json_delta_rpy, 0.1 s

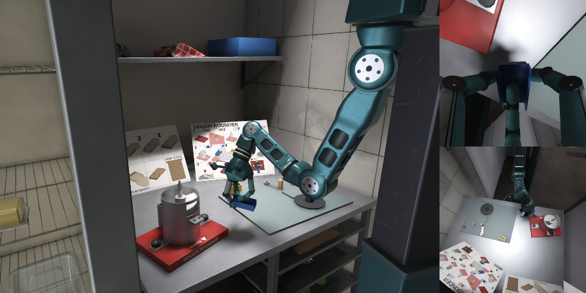R 385 225 120, 6 -5 -100, 40 -91 7, 27, tips 0 -31 152, 29 17 152, -1 0 140. Base. Camera -501 546 601, 92 -26 -29, -27 -96 -1

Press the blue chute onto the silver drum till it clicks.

{"arm": {"position": {"x": -17.5, "y": 22.4, "z": 9.2}, "rotation": {"roll": -0.4, "pitch": 0.6, "yaw": -2.7}, "grip": 0.08}}
